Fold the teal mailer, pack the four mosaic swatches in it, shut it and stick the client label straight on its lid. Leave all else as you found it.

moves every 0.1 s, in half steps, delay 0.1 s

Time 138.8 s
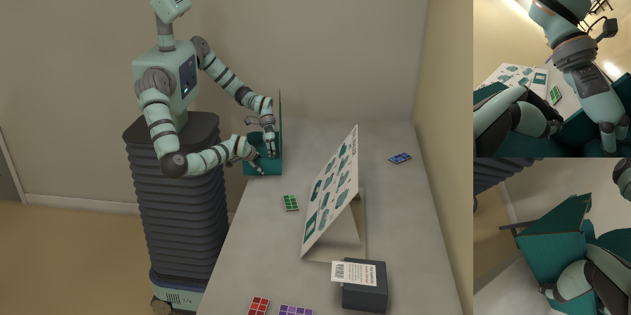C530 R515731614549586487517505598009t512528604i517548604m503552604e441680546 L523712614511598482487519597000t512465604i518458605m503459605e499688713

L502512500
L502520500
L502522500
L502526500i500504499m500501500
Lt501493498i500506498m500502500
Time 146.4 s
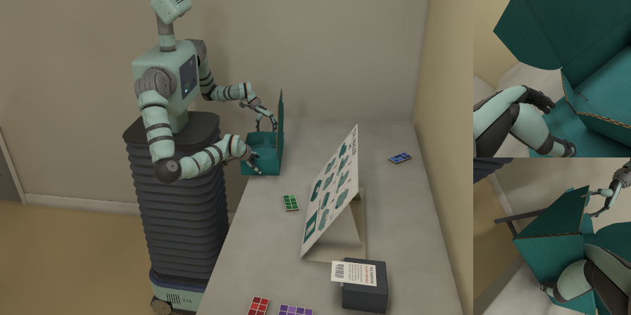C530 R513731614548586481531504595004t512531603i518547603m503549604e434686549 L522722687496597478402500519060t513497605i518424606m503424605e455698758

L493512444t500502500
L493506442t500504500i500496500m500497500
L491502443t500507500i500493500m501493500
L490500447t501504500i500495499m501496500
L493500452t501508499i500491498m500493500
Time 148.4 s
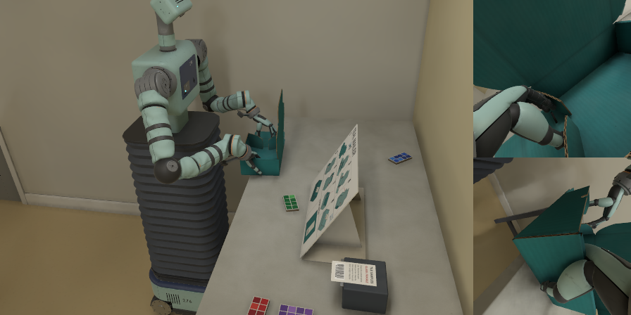C530 R513731614548586481531504595004t512531603i518547603m503549604e434686549 L520723671496597477402501519045t513484607i517430608m504423606e457705742

L501468567502508491500t499514498i501497498m500506500e489474566
L494476565504516483500t499508499i501503498m500514500e477464579
L487484560507524470500t499511500i501498499m500506500
L480492556510532463500
L478494554509534461500t500509500i500492500m500493500
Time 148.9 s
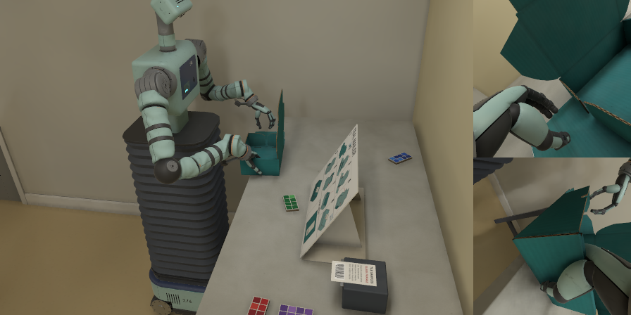C530 R513731614548586481531504595004t512531603i518547603m503549604e434686549 L520716689508598481406513530034t513483605i518437606m504436606e452696762

L479494550510532463500
L486496530507520476500
hold
L500500500500502498500
hold
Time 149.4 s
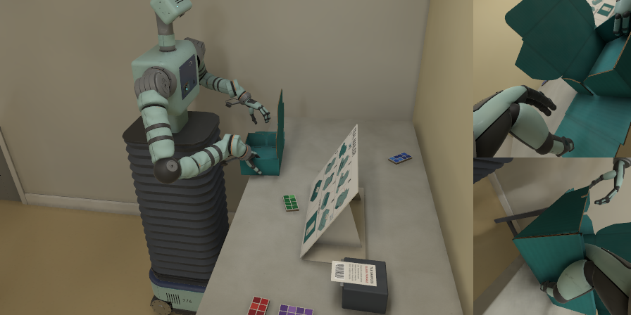C530 R512731614548586481531504595004t512531603i518547603m503549604e434686549 L517715699528594483421533551050t513492605i518429606m504430606e442682777

hold
R500498500500500500500
hold
hold
Rt503522490m501494497
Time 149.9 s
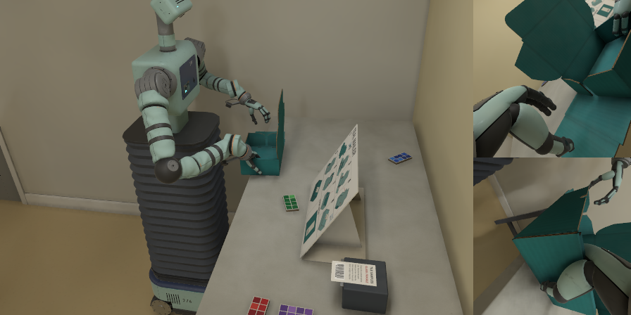C530 R513731614547586481531504595004t512531603i518547603m503549604e435685549 L517715699529594483421533552050t513492605i518429606m504429606e442682777

R498498500500500500500
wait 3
Rt503521491m500495498
Rt501510496i499494498m500498499
Rt500499500i500501500m500501500
hold
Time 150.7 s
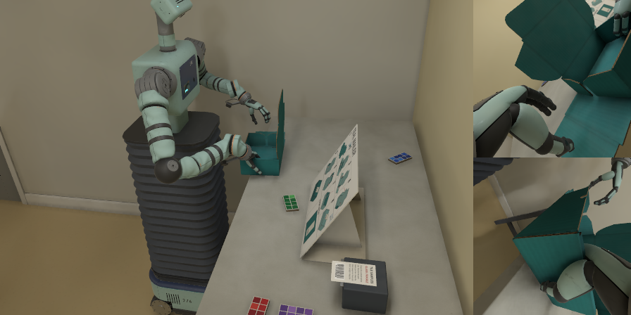C530 R512731614547586481530504595005t511531603i518547604m504549604e434685549 L517715699529594483421533552050t513492605i518429606m504429606e442682777

Rt500499500i500502500m500501500
Rt500499500i500502500m500502500
Rt500497500i500503500m500503500
Rt501493501i500506501m500506501
Rt502492501i500507501
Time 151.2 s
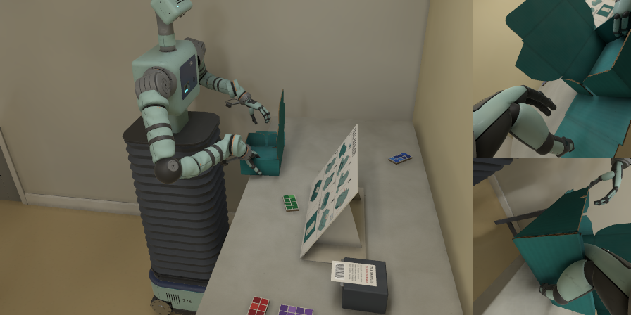C530 R512731614547586481530504595011t511528603i518551604m504552604e435685549 L517715699529594483421533552050t513492605i518429606m504429606e442682777

Rt502492501
R500498500i500504501 Li500501500
R503490497502492500500t501495500i500506501m499502500 L499500502498504500500
R508480492510476506500t501497500 L497502507495510497500t500499500i500499500m500501500
R508466492511476514500m500503500 L494506518490524492500t500498500i500500499
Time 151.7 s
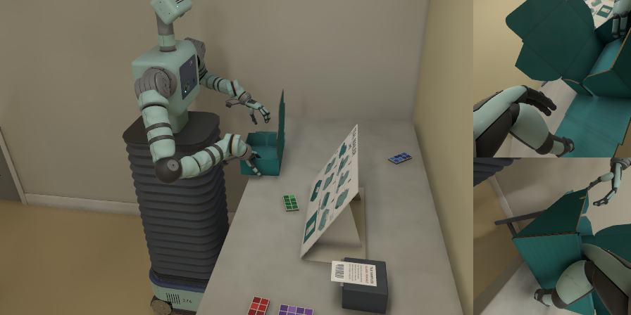C530 R513730614548586483528503596027t513518605i518558605m504558605e435684548 L517715699528594482422533553050t513492605i518430606m504429606e442681778

R505452495507488515500t499501500i500501500 L491512531483540488500t500494500i500503500m500502500
R500448498505494513500t499501500i500501500m500503500 L491514539476548487500t500498500i500502500m500503500
R496448501503498512500 L490516543474552485500t500496499i500503500m500503499
R495450503503500512500t500499500i500502500m500502500 L492516545474552484500t500490499i500507499m500505499
R494450501503500514500t500499500i500501500 L492516547474554484500t500499500i500501500m500501500
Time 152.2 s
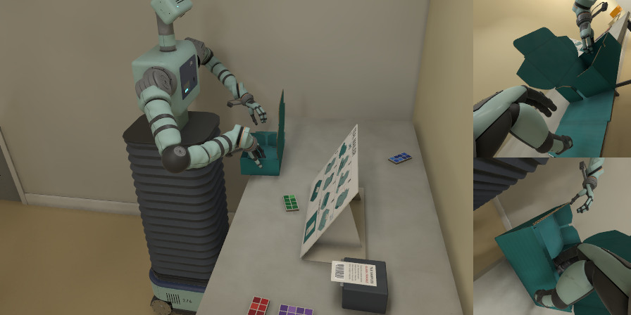C530 R513719613538592494517500599032t513517604i518561605m503562605e445670540 L514719706527586456449551569043t513488605i518432605m504432605e452658791

R501456514504504518500t500495500i500505500m500505500 L491524541478548487500t500495500i500504500m500503500
R506466536506508525500t500499500i500501500m500502500 L493536530484538491500t500503500i500500501m500501500
R514482560508514533500t500495500i500505500m500505500 L494550518491524496500
R522502579509520537500t500495500i500505500m500505500 L495558507498510498500i500499500
R526538568507518529500t500494500i500505500 L498546500
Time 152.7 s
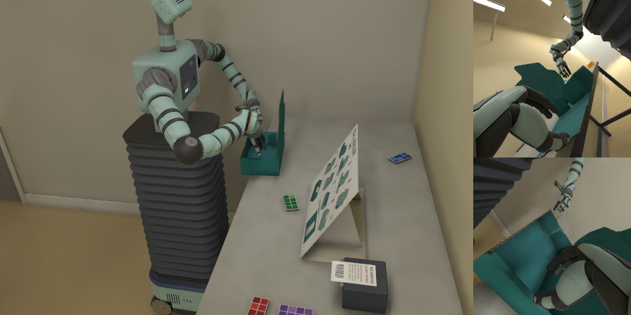C530 R514710621518598497523499597039t513514605i518565605m504566605e457664543 L512728715515573434483568571036t513485604i518436606m504436605e465658788

R525576535506510515500t500495500i500504500m500505500 L498524499
R518588508503504505500t500496500i500504500 L497506497
R509578496t500492500i500509500m500508500
R505562495t500488500i500512500m500511500
R501546498
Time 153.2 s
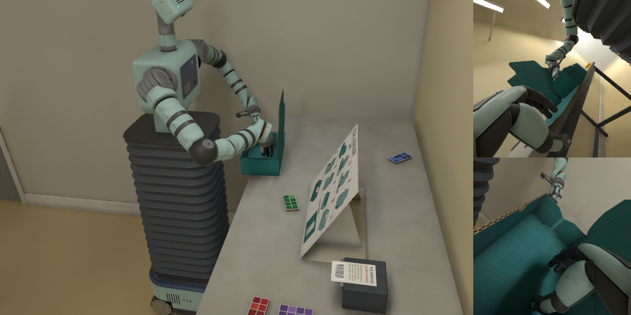C530 R520728631501600500532500595056t512505605i518574606m503574605e464674556 L512735715514573433484568571038t513486604i518435605m504436605e466663786

R500526498
R497522495m500505501
Rt500497500
Rm500507502
Rt501497499m501508501
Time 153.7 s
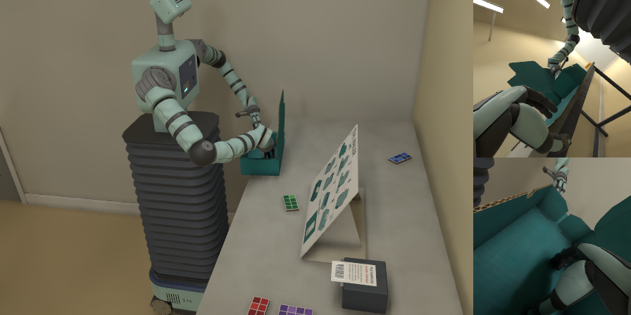C530 R521732631503600500532499595071t512497605i518583606m503578604e464676557 L512735716515573433484568571038t513486604i518435605m504436605e466663786

Rm500509502
Rt501496498m500510501
Rm500511501 L503498497
Rt501496499m500511501
Rm500512501
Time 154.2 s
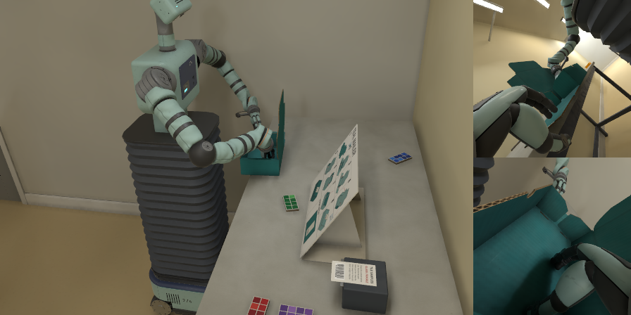C530 R521732631503600500532499595072t512497604i518583605m503579605e464677557 L512735715515573433484568571038t513486604i518435605m504436605e466663786

Rt501496500m500513501
Rt501495500
R497522497m500514500 L502498500
R498522500t501495499m500515500 L503498503 B500498500
R502522510m500515500 L505498511 B500494500
R504522516t501498499 L506498517 B500491500
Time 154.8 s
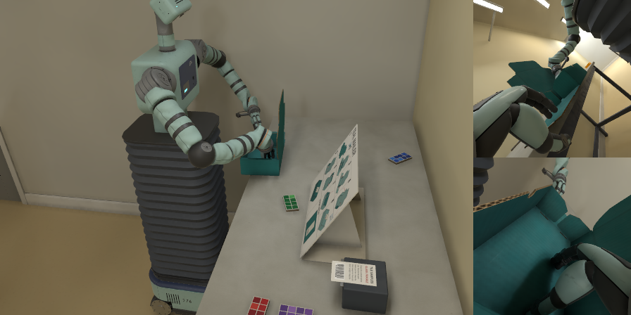C530 R521732631504600501532498595075t513494604i518583605m504580605e463677557 L512735715515573433484568571038t513486604i518435605m504436605e466663785

R502520516t501500500m500516500 L506496517 B500489500
R502522518m499517500e508516525 L506498519 B500488500
R503522520t501500500m499517499 L506498519 B500489500
R502522516 L506498517 B500491500
R503522512 L507500513 B500493500
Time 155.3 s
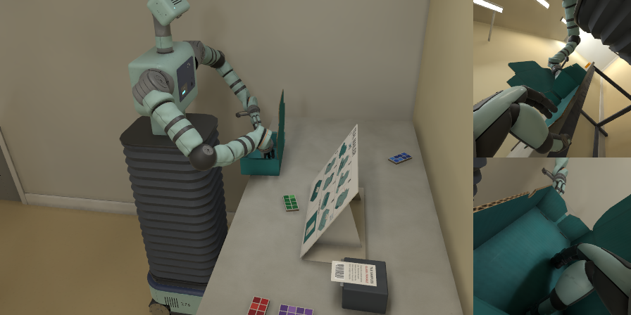C530 R521732630504600501532497595076t513494604i518583605m504584606e464679555 L512734715515573434484568572038t513486604i518435605m504436605e465662780

R501520504t501505501i500498500m500496500 L506500507
Rt500511502i499494501m500487501
Rt501517503i499491502m501485501
hold
Rt501516502
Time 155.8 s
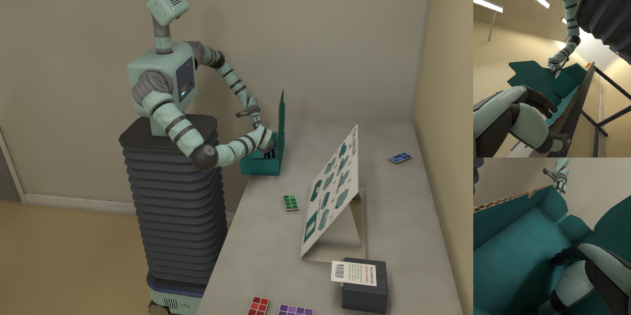C530 R521732631503600501532498595080t512493604i518582606m503590605e465679555 L513735715515573433484568571038t513486604i518435605m504436605e465662779

Rt501515502
hold
hold
R501498498500500500500 L503498479
Rt501514502i500493501m500493501 L503498460498500500500
L504498456
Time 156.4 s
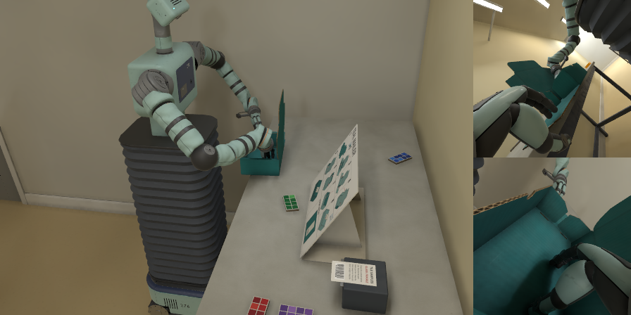C530 R521731631503600501532498595065t512502606i517577607m504582605e465678555 L513735712514573433484568571038t513486604i518435605m504436605e465663778

Rt500504500i500501499 L503494458498500499500
Rt499501500i500502499m500501500 L501472469495502497500t500496500i500503500m500501500
Rt499499500i500503500 L503450485493502497500t500498500i500502500m500502500
Rt500498500i500504500 L506438488492502500500t500496500i500503500m500501500
Rt500493499i500505499m500502500 L509432486491502498500t500492499i500504499m500502500
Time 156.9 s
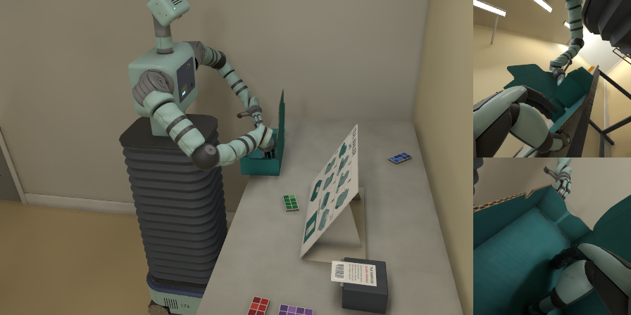C530 R521731631502600500532499595066t513501606i517579606m503581606e466678555 L514728705515570430486572568034t513484604i518437605m504437605e466663778

Rt500492498 L510432479491504498500t499500500i499500500m500501500
Rt499492498 L506456482494504499500i500499500
Lm500499500
Rm500501500 Li500499500
R498498500t500499499
